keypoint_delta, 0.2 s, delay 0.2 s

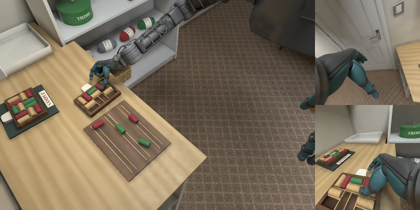R -283 772 676, -44 75 -49, -75 0 67, 44, tips 15 6 125, 15 87 125, 6 43 74, -10 40 66. L 275 363 201, -12 99 1, 35 3 94, 96, tips 15 12 123, 21 -106 124, 4 -106 125, -13 -107 122. Base. Camera 817, 0 82 58, 100 1 0

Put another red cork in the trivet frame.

R511480492504500496497500502t500500500m500500500r500500500 L500500500 B500500500
